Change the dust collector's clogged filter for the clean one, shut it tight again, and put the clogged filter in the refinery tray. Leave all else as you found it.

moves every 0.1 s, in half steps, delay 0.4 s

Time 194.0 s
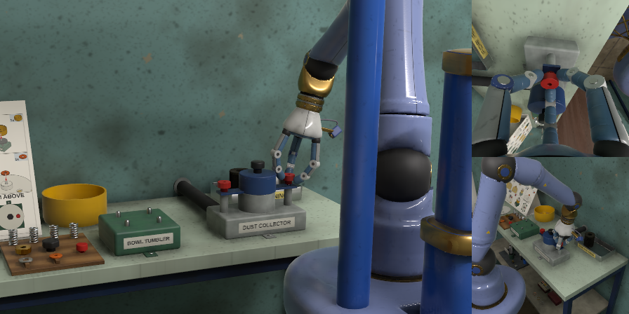C513 R532606664475596490493488401024t500480646i517509646m482510646e573503605

R500500500471616489500
R500500500471616489500
R500500500469616489500i490496495m507492496
R500500500469616489500
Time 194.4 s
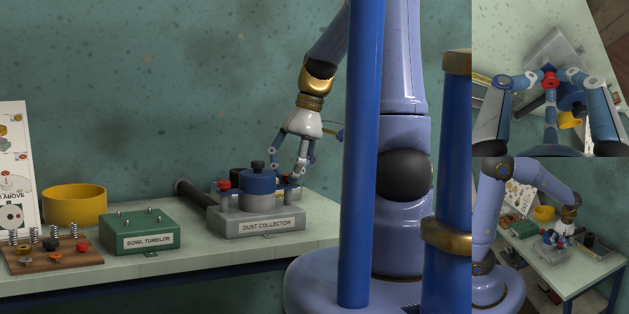C513 R532606664476596489421474444023t500481645i517508646m483511646e571502605

R500500500469616487500
R502500500469618487500
R502500500469618489500i488497495m505493498
R502500500471616489500
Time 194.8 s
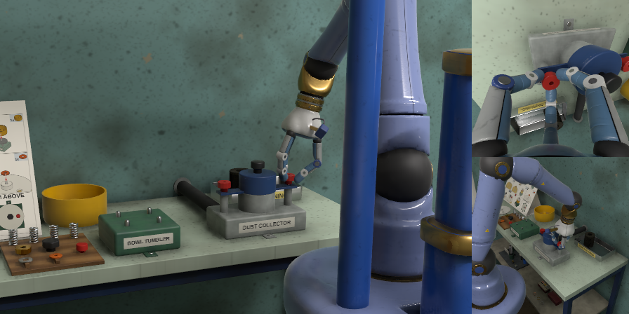C513 R532606664475596490407479529022t500481645i517508646m484511645e570502604

R502500500469616489500
R500500500469616489500
R500500498469616489500
R500500498469616489500i488499495m504494498
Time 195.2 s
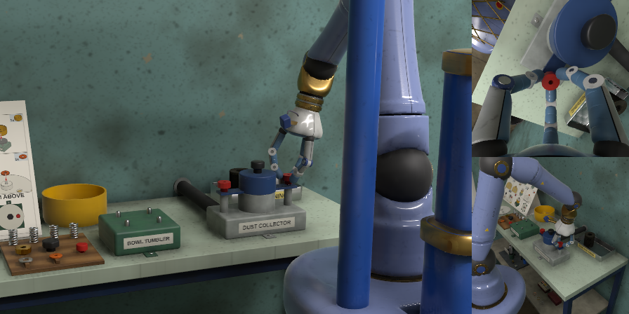C513 R532606664475596490462500593022t500481646i518508646m485510644e568502604

R502500498469616489500
R502502498469616487500
R500502498469616487500
R500500496469616489500t501508496i491499496m506494497
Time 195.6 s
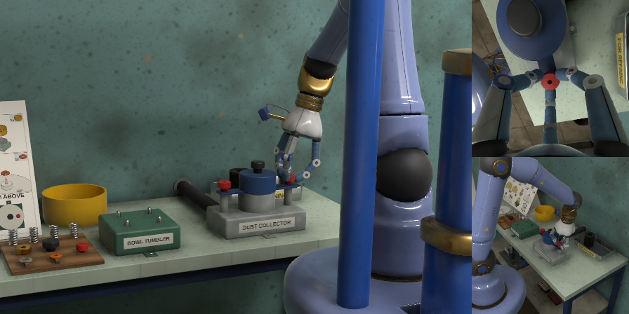C513 R532606664475596490546521587022t500480646i517507646m484510645e567502603

R500500496469616489500
R500500496469616487500i493499497m508494496
R500500496469616487500
R500500496469616489500
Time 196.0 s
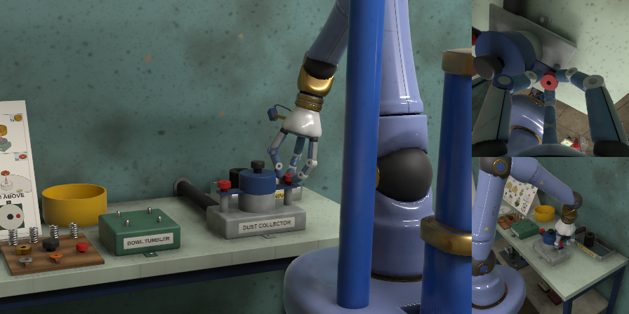C513 R532606664476596490595526516022t500480646i515508645m482509646e565502603

R498502498475596492500
R498502498484562495500
R498500498490538495500
R498500498492528497500
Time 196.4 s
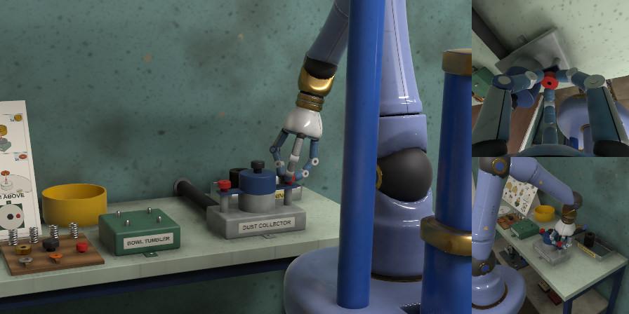C513 R532606664476596490574512433022t500481645i515508644m482509646e564502603

R498502498492526497500t500506498i493498499m510494495
R498502498492526497500
R498502498492526497500
R498502498490526499500e488502501
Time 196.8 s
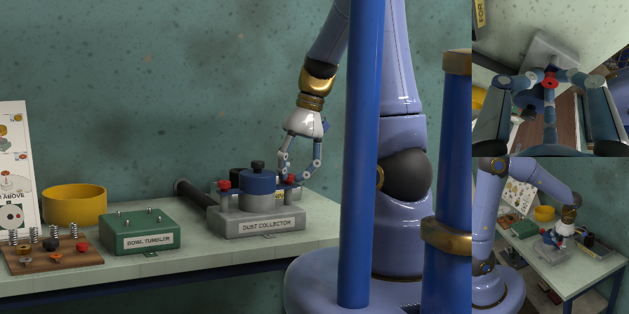C513 R532606664476597490538500407022t500481645i515508644m481509646e563502602

R498502498492524499500e468504495
R496502498496514500500
R496502498498504500500
hold
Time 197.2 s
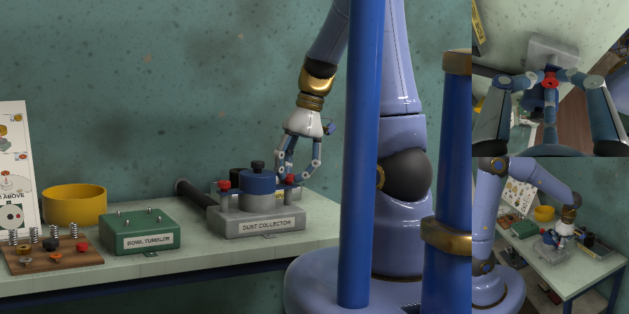C513 R532606664476597490518495402022t500481645i516508645m482509646e563502602

hold
Rt500503499i496500499m505496498
Rt500501500i499500500m500499500
Rt500499500i501500500m499500500
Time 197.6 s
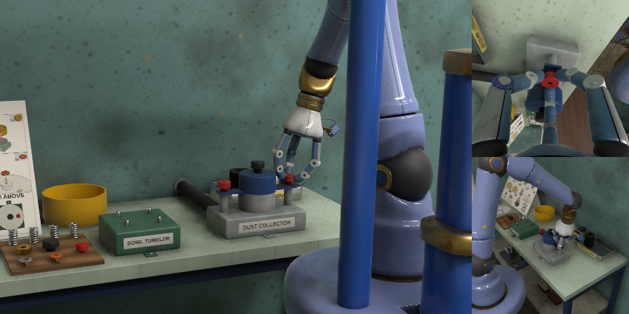C513 R532606664475596490509492401022t500482645i516508645m482510646e559503601

Rt500498500i501501500m499501500
Rt500498500i502501500m498501500
Rt500498500i501501500
Ri501501500m498501500
hold
R500498500508474503500t500501500m497502500
R502492500519428508500
R502488500527396510500
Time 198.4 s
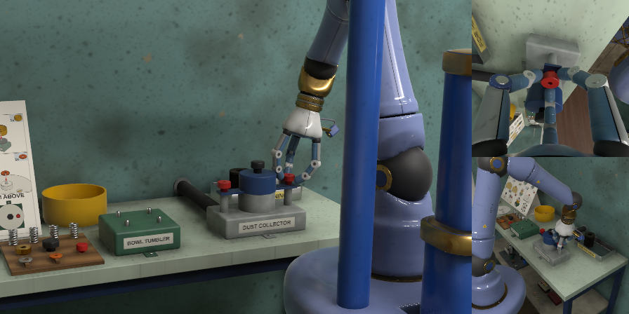C513 R532606664475596489509491401027t500478646i519509646m481510646e559503602

R502486500529386511500
R502490500531384513500
R500494500531384513500t500499500i501501500
R500498500529384513500t500498500i501502500m501500500
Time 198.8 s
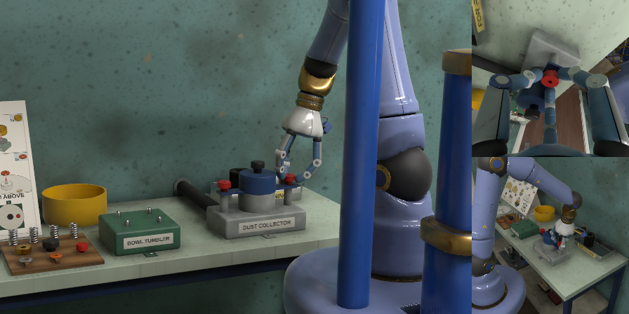C513 R532605664475596489543501410029t500478646i519510646m478512646e560503601

R500500500529384511500t500497501i502502501
R502500500531384513500
R502500500531384513500
R500500500529384513500
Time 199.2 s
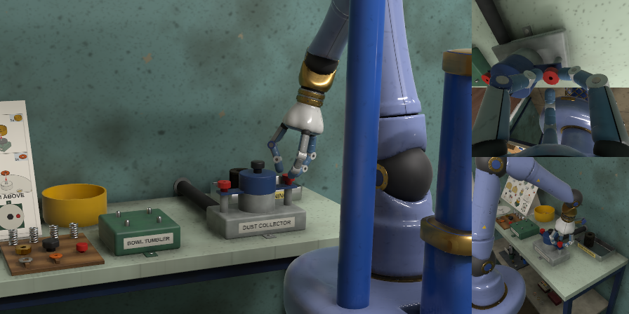C513 R532603664475596490595522475030t500478646i520510646m478512646e562502601

R498500500529384513500t500499500
R500500500531384513500i500501500
R502500500531384511500
R500500500529384511500
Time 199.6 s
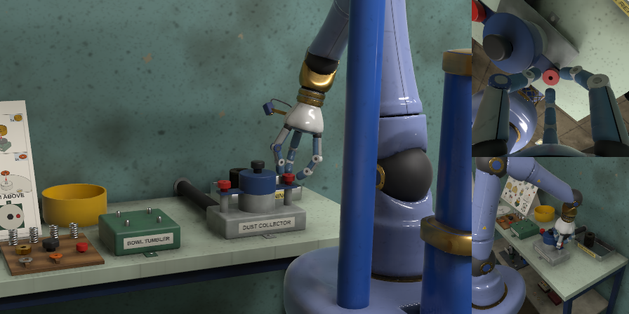C513 R532603664475596490576526560033t500476646i521512647m479512646e563502601

R500498500529384513500
R500498500529384513500
R500500500531384511500
R500500500531384511500
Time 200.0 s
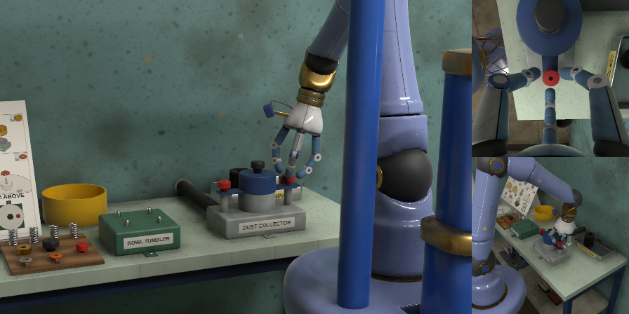C513 R532603664476596490500510599033t500475646i521513647m479512646e565502601

R500500500529384513500
R500500500529384513500
R500500500529384511500
R500500500531384511500
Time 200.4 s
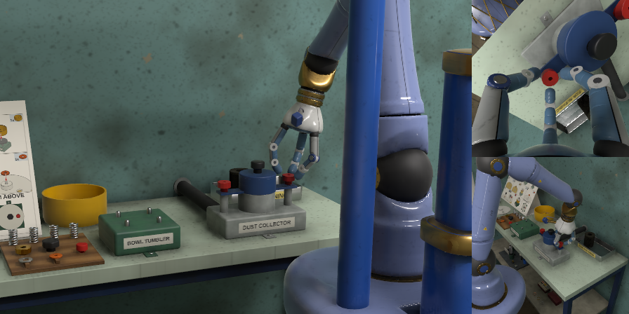C513 R532603664476596490425487564034t500475646i521513647m479512646e566502602

R500500500531384513500
R500502500529384513500
R500504500529384511500
R500506500525404508500
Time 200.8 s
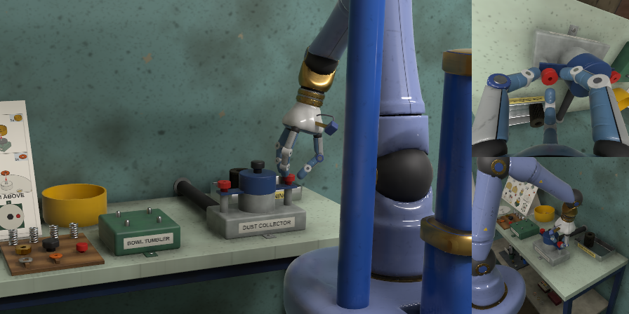C513 R532603664476596489405474481034t500475646i521513647m479512646e567502602

R500506500518438506500
R500504500510462505500
R500504500508472505500
R500504500508474503500
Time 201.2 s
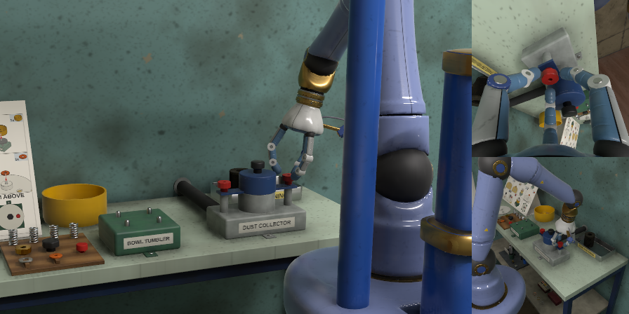C513 R532604664476596489456479413034t500475646i521513647m479512646e568502603

R500504498508472503500
R498504498506472503500
R500506498506472503500m499501500e523502512
R500504500506478503500t500505500i496497500m503499501e537504513
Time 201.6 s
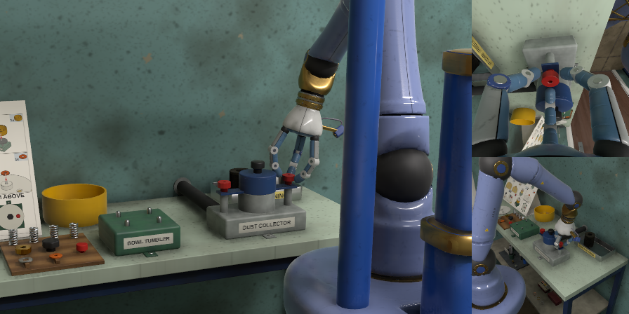C513 R532605664475596490484485402034t500475646i521513647m479512646e568502604

R500502502504488500500
Rt500505500i496497500m504498500
R498498500500500500500t500501500i498499499
Rt500504498i494497497m506496497
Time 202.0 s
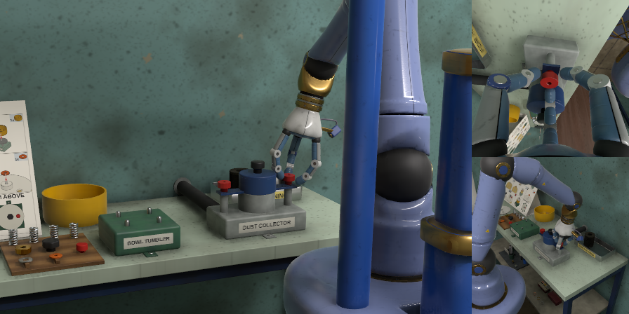C513 R532606664475596489505490401032t500475646i521513647m480511646e570502605

Rt500506497i492496496m507495496
R500500500494522497500i492496497m508495497
R500498500483566492500t500506498m507496497
R500498500475602490500m507495497
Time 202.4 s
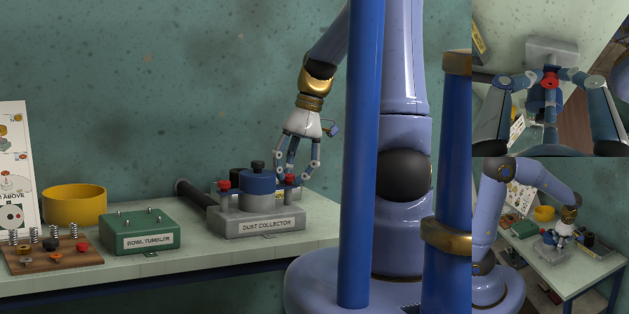C513 R532606664476596489508491401025t500479647i518510647m482510647e573503606

R500500500473616490500t500506498m507494496
R502498500471616489500t500507498i490496496m508493496
R500500500469616487500t500507497i489495495m509492495
R500500500469616487500t500507497m510491494
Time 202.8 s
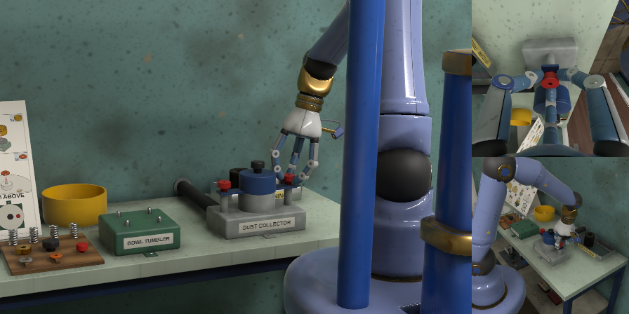C513 R532606664476596489476483404023t500480646i517509646m484511647e573503606

R500500500469616489500i488495494
R500500500469616489500m509491495
R500500500469616489500i488496494m508491495
R500500500471616487500
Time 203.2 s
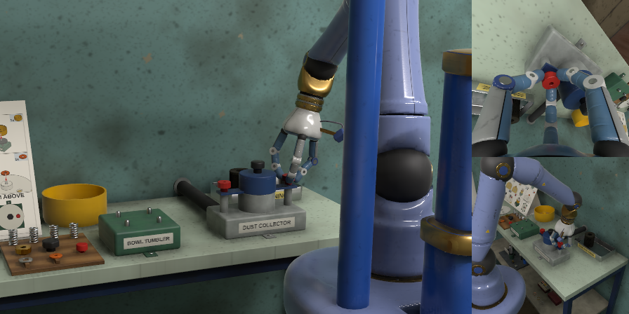C513 R532606664476597490412474461022t500481646i517509647m484511646e571503605

R500500498471616487500
R500500498469618489500i487497494m506492497
R500500500469618489500
R500500500469616489500i486498494
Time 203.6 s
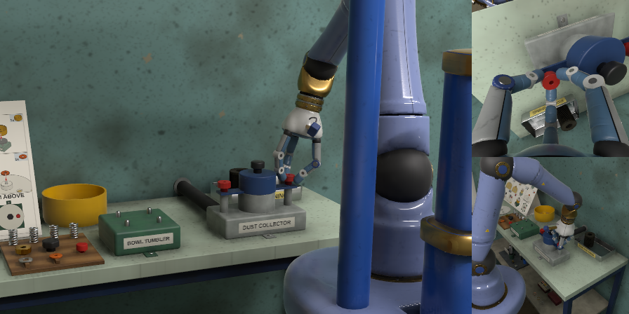C513 R532606664475596490414483547022t500481646i518508647m485510645e569503604

R500500498469616489500
R500500498469616489500t500508497m505492498
R500502498471616489500
R500502498471616489500
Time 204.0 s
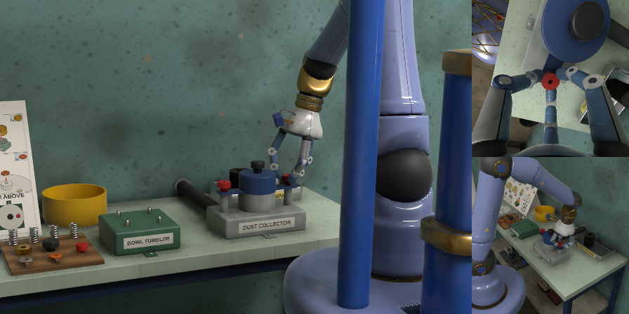C513 R532606664476597490481505598022t500480646i518508647m485510645e568502604

R502502498469616489500
R500502498469616489500
R500500498469616489500t500510495i489499496m508493496
R500500496469616489500
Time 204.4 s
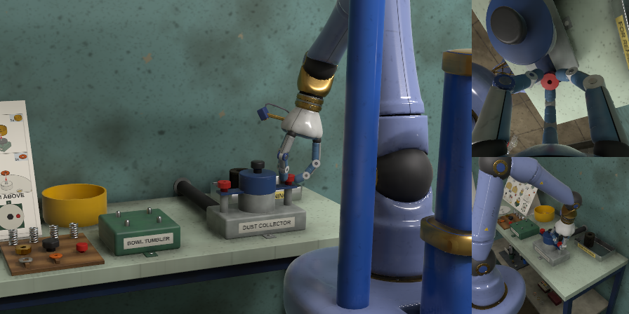C513 R532606664476597490562523575022t500480647i516508646m484509645e566502603

R500502496469616489500
R500502496469616489500i492499498m510493495
R498500496469616489500
R498500496473600490500
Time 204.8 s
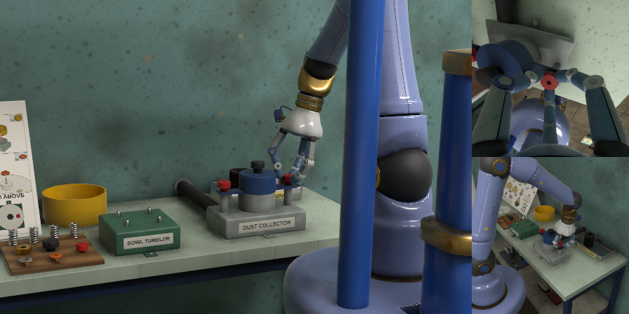C513 R532606664476596490597524496022t500480647i515508644m482509646e565502603

R498502496483566492500
R498502498488538497500
R498502498492528499500
R498502498492526497500t500508497i492498497m512493494
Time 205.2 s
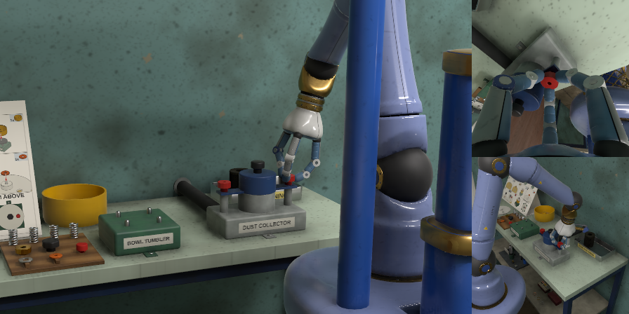C513 R532606664475596490561507421022t500481646i515509645m481509647e564502603

R498502496492526497500
R498502498492526499500
R498502496492526499500
R496504496492526497500e470502497
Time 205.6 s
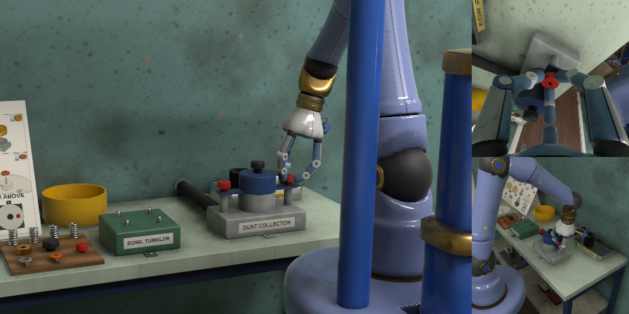C513 R532606664475596490534499406022t500482645i515509645m481509647e563502602

R496502498494516497500
Re480502498
R498502498498500502500
hold
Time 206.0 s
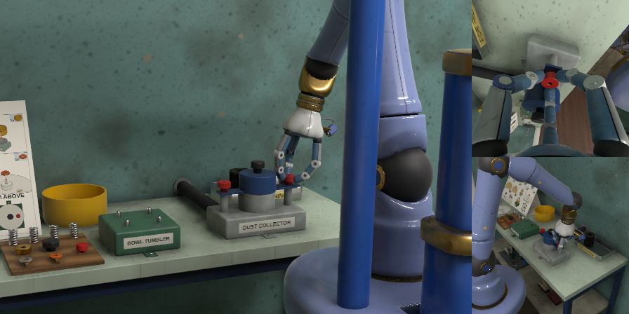C513 R532606664475596490514494401022t500482645i515509645m481509647e563502602

hold
Rt500506498i493499498m510494495
Rt500502499i497500499m504498498
Rt500499500i501500500m499500500
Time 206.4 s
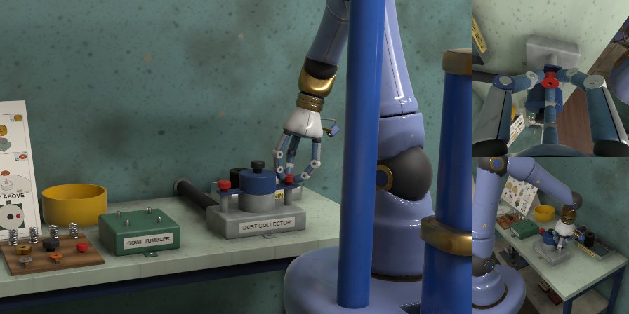C513 R532606664476596490509492401022t500482645i515509645m482510647e558503602

Rt500499500i501501500m499500500
Rt500498500i501501500m498501500
Rt500498500i502502500m498501500
Rt500498500m498501500
Rm497502500
R500500500502494500500m496502500
R500496500512456505500m496503501
R500490500523412508500i499500500m496503501
R502486500529390511500
R502486500531386513500t500499500i501500501m499500500
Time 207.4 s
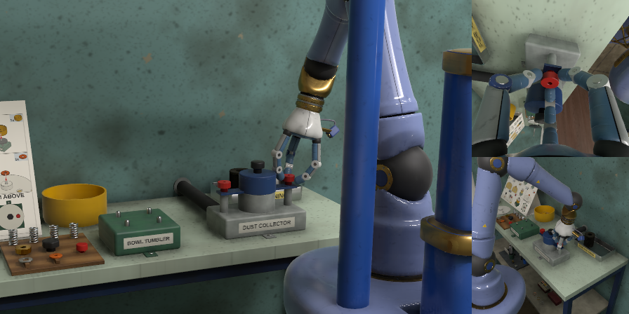C513 R532606664475596489509491401028t500477646i519511645m481510647e558503602

R502492500531384513500i502501501m501500500
R502498500529384513500
R500500502529384513500t500499501i502501501
R500500500531384513500
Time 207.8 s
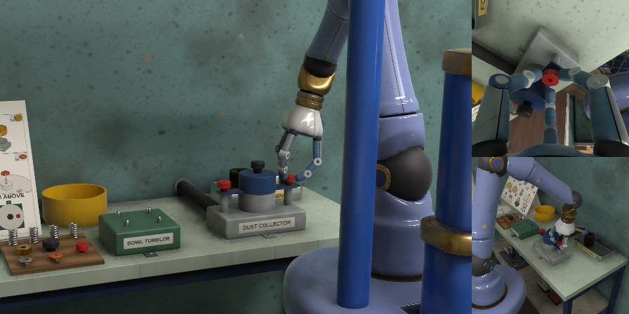C513 R532604664476596489559506419031t500477646i518511645m477513647e560502601

R500500500531384513500m501499499
R500498500531384511500t500499500
R500500500529384511500
R500500500529384513500
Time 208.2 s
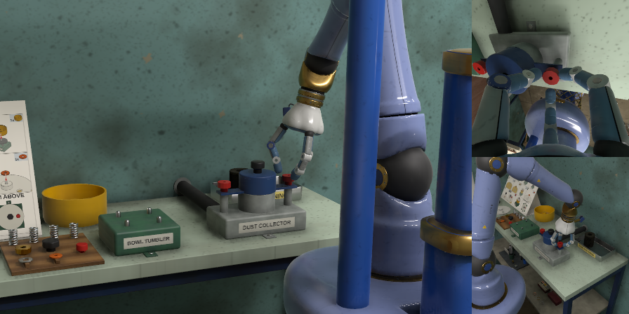C513 R532604664475596489597524495033t500476646i520512646m478513647e562502601

R502500500529384513500
R502498500531384513500
R500498500531384513500
R500500500529384511500
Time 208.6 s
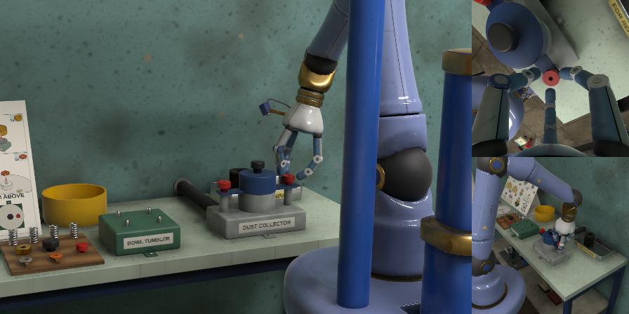C513 R532603664476596490562524575033t500475647i521512647m479512646e563502601

R500500500529384511500
R500500500529384513500
R500500500529384513500
R500500500531384511500
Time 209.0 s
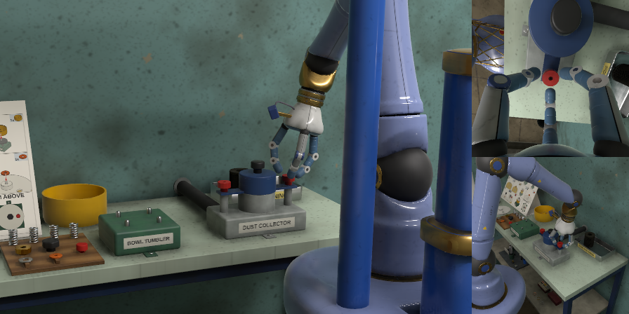C513 R532603664475596490481505598033t500475647i521512647m479512646e565502602

R500500500531384511500
R500500500529384513500
R500500500529384513500
R500500500531384511500
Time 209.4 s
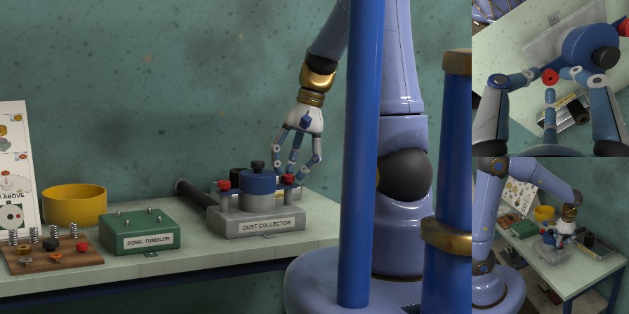C513 R532603664475596489414483548033t500475647i521512647m479512646e566502602

R500502498531384511500
R500506500529388511500
R500506500521418510500
R500504500512450505500
